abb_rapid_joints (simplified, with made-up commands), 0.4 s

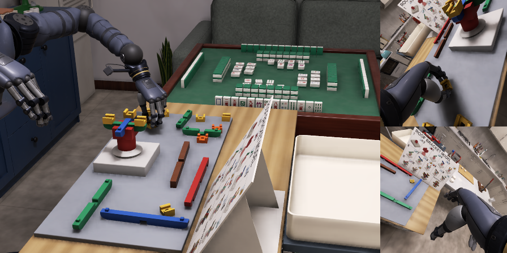R joints 92 77 -51 123 87 -98 43, 424 -334 329, 0 0 -100, 100 0 0, 96, tips 15 -12 123, 21 106 124, 4 106 125, -13 107 122, -28 104 102. L joints 61 83 -77 121 75 -39 6, 456 297 47, 3 -3 -100, -82 58 -4, 26, tips 15 -27 125, 23 -68 125, 6 -68 125, -10 -40 62, -21 -39 56. Torso joints 610. Camera 1033 -1199 743, -26 87 -41, 96 28 -2
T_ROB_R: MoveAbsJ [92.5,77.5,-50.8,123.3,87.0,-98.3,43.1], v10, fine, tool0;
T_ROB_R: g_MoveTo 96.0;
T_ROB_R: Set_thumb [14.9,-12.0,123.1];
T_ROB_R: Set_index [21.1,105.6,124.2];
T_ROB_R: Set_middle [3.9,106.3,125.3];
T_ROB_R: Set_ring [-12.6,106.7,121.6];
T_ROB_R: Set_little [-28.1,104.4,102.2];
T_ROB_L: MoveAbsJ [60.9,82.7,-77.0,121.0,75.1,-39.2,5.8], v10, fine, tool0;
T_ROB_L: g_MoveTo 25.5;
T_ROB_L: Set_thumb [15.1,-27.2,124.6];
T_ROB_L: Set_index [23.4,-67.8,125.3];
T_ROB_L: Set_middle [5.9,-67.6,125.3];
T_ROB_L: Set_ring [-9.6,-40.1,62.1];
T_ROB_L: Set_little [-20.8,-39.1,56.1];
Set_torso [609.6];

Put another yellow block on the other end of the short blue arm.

T_ROB_R: MoveAbsJ [92.6,77.3,-50.8,123.1,87.0,-98.5,43.0], v10, fine, tool0;
T_ROB_L: MoveAbsJ [74.2,78.6,-76.1,128.7,70.6,-54.2,26.0], v300, fine, tool0;
T_ROB_L: g_MoveTo 10.5;
T_ROB_L: Set_thumb [15.9,-38.9,122.0];
T_ROB_L: Set_index [22.6,-61.9,123.4];
T_ROB_L: Set_middle [5.6,-62.0,123.4];
T_ROB_L: Set_ring [-9.5,-40.6,57.8];
T_ROB_L: Set_little [-20.7,-39.4,53.1];
Set_torso [608.5];
